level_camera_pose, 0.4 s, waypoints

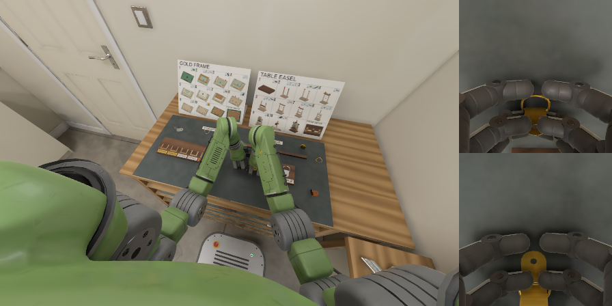R 131 678 360, 5 100 -1, -29 1 -96, 8, tips 18 -12 130, 18 12 130, -18 9 127, -18 -10 127. L 78 662 377, 36 93 -11, 29 0 96, 6, tips 18 12 131, 18 -10 131, -18 -11 130, -18 10 130. Base. Camera 1506, 0 83 56, 100 0 0
R533669340505600499471501404008t500500500i500500500m500500500r500500500 L520665344536593489529500596006t500500500i500500500m500500500r500500500 B500500500

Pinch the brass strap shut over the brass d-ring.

R532672340506600498471500404008m500506507r500496507 L524665343536593489529500596000t500494497i500510495m500510495r500490495
